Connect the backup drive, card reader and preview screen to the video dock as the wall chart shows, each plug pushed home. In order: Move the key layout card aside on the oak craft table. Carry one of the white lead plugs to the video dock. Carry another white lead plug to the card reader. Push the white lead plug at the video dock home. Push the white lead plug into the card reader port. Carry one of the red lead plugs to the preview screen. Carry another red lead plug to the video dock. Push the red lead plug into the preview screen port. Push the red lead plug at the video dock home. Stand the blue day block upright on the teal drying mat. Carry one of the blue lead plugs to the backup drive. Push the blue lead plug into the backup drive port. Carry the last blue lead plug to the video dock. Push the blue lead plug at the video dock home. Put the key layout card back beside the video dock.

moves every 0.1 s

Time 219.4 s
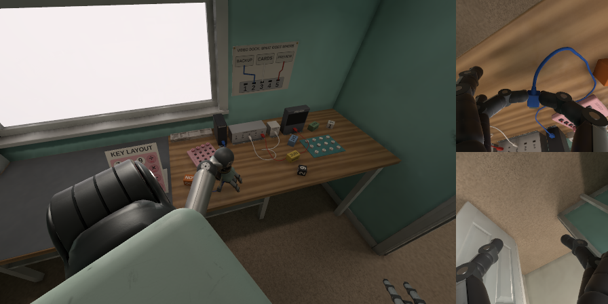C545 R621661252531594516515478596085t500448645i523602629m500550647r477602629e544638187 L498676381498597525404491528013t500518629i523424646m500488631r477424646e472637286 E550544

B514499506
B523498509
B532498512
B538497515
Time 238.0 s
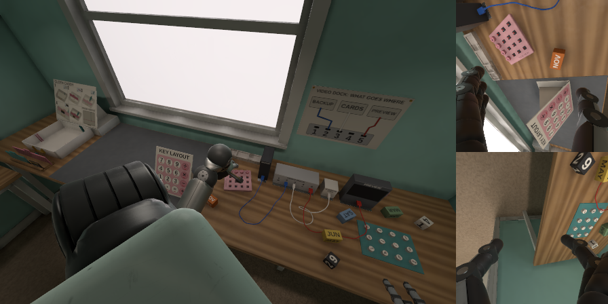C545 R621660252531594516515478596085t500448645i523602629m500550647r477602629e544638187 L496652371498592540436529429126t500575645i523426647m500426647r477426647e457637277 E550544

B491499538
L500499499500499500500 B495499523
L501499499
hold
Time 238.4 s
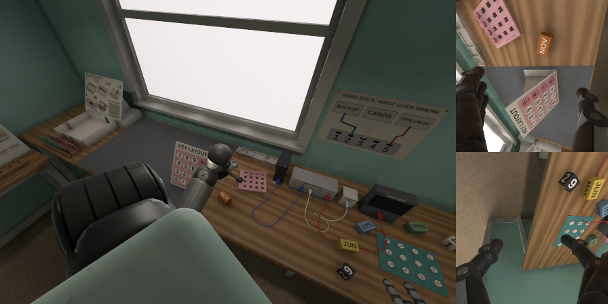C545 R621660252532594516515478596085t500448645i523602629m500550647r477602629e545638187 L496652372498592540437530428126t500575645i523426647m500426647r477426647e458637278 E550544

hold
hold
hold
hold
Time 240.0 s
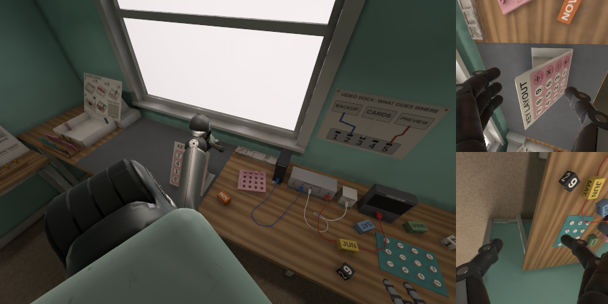C545 R620660252531594516515478596085t500448645i523602629m500550647r477602629e543638186 L476648402498595533450527418091t500558646i523449647m500449647r477450647e471633302 E550544

L473501531497495500500t500492500i500511500m500511500r500511500
L474504528497496500500t500492500i500511500m500511500r500511500
L473506527498496500500t500491500i500511500m500511500r500511500
L474506525498496500500t500490499i500511499m500511499r500510499
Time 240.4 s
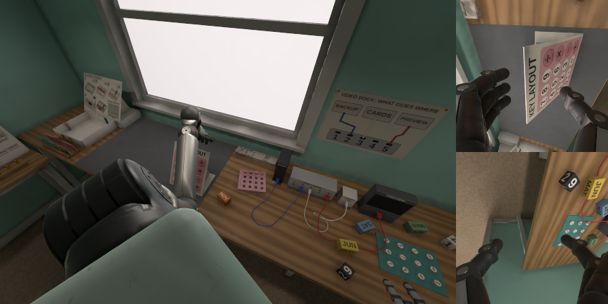C545 R621660252531594516515478596085t500448645i523602629m500550647r477602629e543638186 L465650414497596528455524414073t500551646i523460647m500460647r477461647e469627315 E550544

L477505522498497500500t500490499i500505499m500505499r500505499
L481504519499498500500t500490500i500505500m500504500r500504500
L486502513499498500500t500491500i500503500
L491500507t500498500i500500501m500500501r500500501
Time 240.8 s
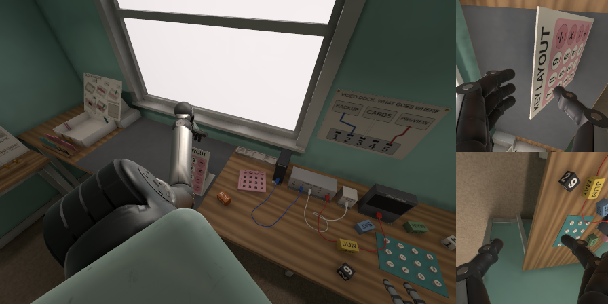C545 R621660252531594516515478596085t500448645i523602629m500550647r477602629e544638186 L455653424496597524459521411053t500539645i523468647m500468647r477469647e466622324 E550544

L496499502t500493498i500505499m500505499r500505499
L499499499t500499500i500501500m500501500r500501500
Lt500495500
Lt500494500i500503500m500502500r500502500
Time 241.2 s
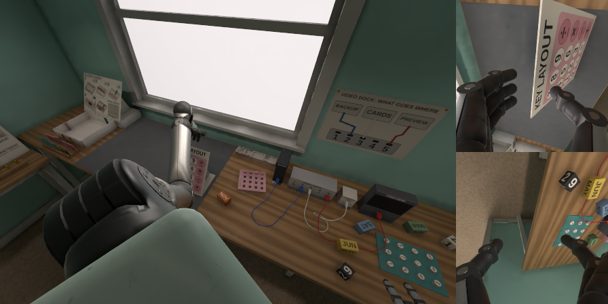C545 R621660252531594516515478596085t500448645i523602629m500550647r477602629e543638186 L454653425496597524460521411047t500535645i523470647m500470647r477470647e465622325 E550544

Lt500499500i500501500m500501500r500501500
L500502498499500501500t500497500i500505500m500505500r500505500
L499507497497500502500t500495500
L498513496495499503500t500495500r500503500
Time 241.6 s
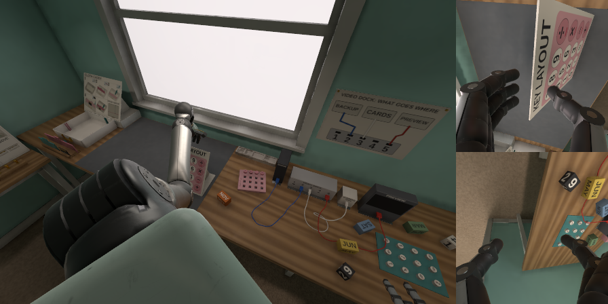C545 R621660252531594516515478596085t500448645i523602629m500550647r477602629e543638186 L453656425494598521460517410039t500531645i523474646m500474647r477474647e464621325 E550544

L498519496494499503500t500495500
L499521496493500503500t500496499i500503499m500503499r500503499
L499520496493500503500t500490498i500506499m500506499r500506499
L499514496495500502500t500499500i500500501m500501500r500501500
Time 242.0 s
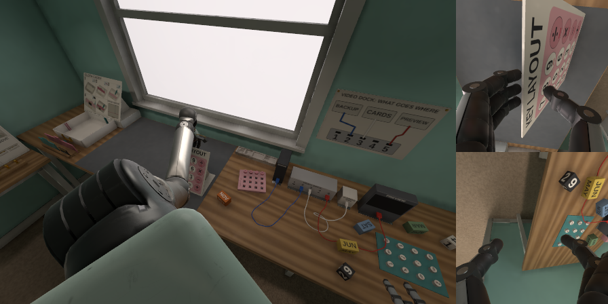C545 R621660252531594516515478596085t500448645i523602629m500550647r477602629e543638186 L453665423489599511460506409029t500524644i523478646m500478646r477478646e462619327 E550544

L499509496497500502500i500498501m500498501r500498501
hold
L500500498
Lm500499500r500499500
hold
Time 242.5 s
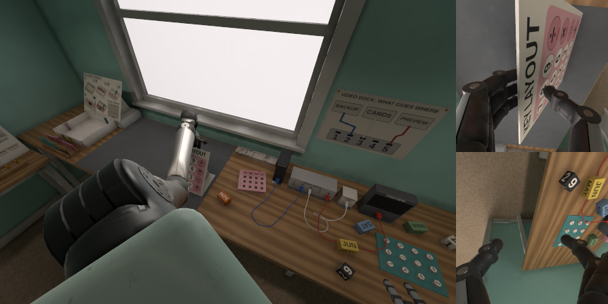C545 R621660252531594516515478596085t500448645i523602629m500550647r477602629e543638186 L453667423488599509460503409033t500526645i523475647m500475647r477475647e461619327 E550544

Lt500499501i500502500m500503500r500502500
Lt500496501i500506500m500506500r500505500
Lt500495500
Lt500494500i500506500m500506500r500506500
Lt500494500i500506500m500506500r500506500
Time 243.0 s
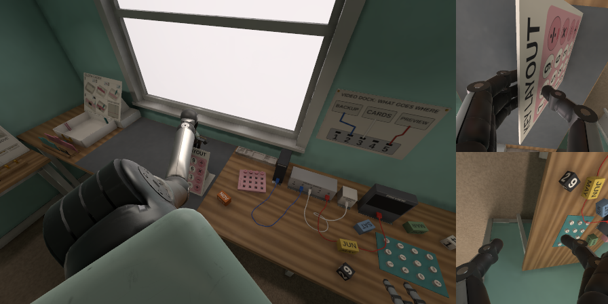C545 R621660252531594516515478596085t500448645i523602629m500550647r477602629e543638186 L453667423488599509460503409024t500523645i523481647m500481647r477480647e462619327 E550544

Lt500494500i500506500m500506500r500506500
Lt500494500i500506500m500506500r500506500
Lt500494500i500506500m500506500r500506500
Lt500494500i500506500m500506500r500506500
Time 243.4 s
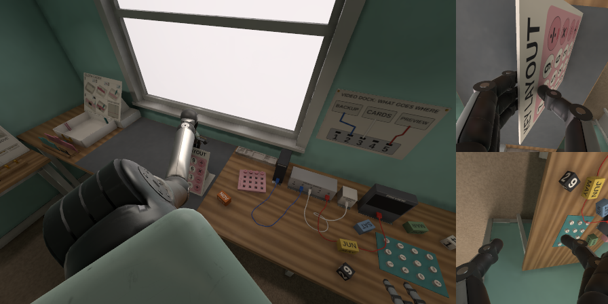C545 R621660252531594516515478596085t500448645i523602629m500550647r477602629e543638186 L453667423488599509460503409011t500516645i523487647m500488647r477487647e462619327 E550544

Lt500494500i500506500m500506500r500506500
Lt500497500i500506500m500506500r500506500
Lt500500499i500505500m500505500r500506500
Lt500496498i500501499m500502499r500502499
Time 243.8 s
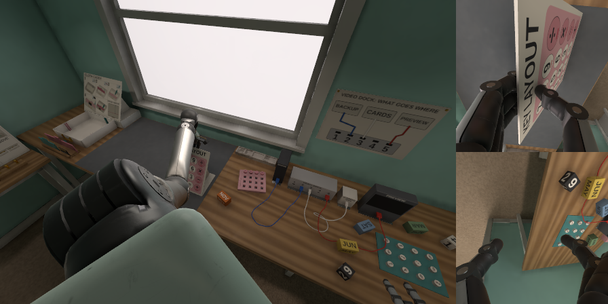C545 R621660252531594516515478596085t500448645i523602629m500550647r477602629e543638186 L453667423488599509459503409003t500513646i523494647m500493648r477491648e462619327 E550544

Lt500492497i500502498m500502498r500503498
Lt500490496i500502498m500502498
Lr500503498
Lt500492497i500503499m500504498r500505498
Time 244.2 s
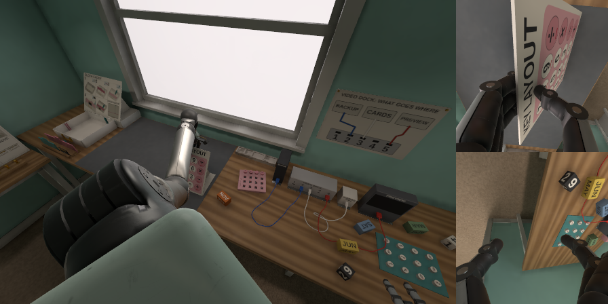C545 R621660252531594516515478596085t500448645i523602629m500550647r477602629e543638186 L453667423488599509459503409001t500511645i523494646m500493647r477491647e462619327 E550544

hold
hold
L499497497
L498497495501500499500
L498496493502500499500
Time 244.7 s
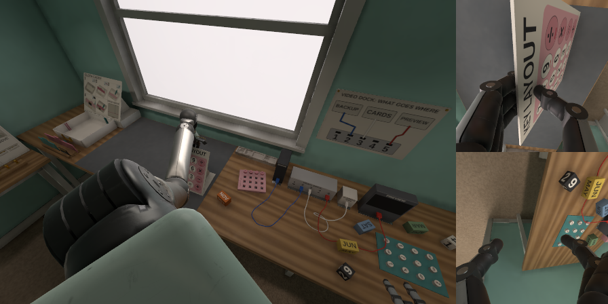C545 R621660252531594516515478596085t500448645i523602629m500550647r477602629e543638186 L452666422489599510460504409001t500511645i523493646m500493647r477491647e462620327 E550544

L496495490502500499500
L494494487503500498500
L494493485503500498500
L494493485503501498500
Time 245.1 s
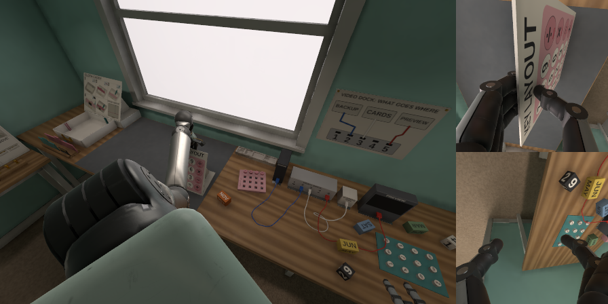C545 R621660252531594516515478596085t500448645i523602629m500550647r477602629e543638186 L450664417491599514459509409000t500511645i523493646m500493647r477492647e462624321 E550544

L493494485504501498500
L494495486504500498500
L494495485504500498500i500504498
L493495485504500498500
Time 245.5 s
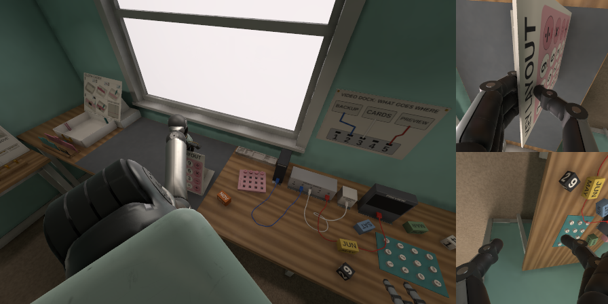C545 R621660252531594516515478596085t500448645i523602629m500550647r477602629e543638186 L448662411495598520459516410000t500511645i523493646m500493646r477492647e464628314 E550544

L493495485505500498500
L494494486505500498500
L495491488505500498500
L496486491504500498500
